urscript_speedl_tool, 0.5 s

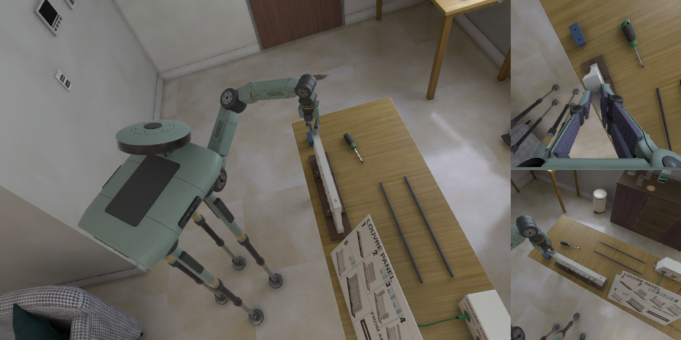R -31 1100 976, 0 100 0, 96 0 -29, 15. Base. Camera 2170, -21 79 58, 97 26 0

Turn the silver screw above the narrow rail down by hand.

speedl(in_tool([0.007, 0.012, 0.002, 0.00, 0.00, -2.10]), a=5)
rq_move(222)
set_base([0.000, 0.000, 0.000])
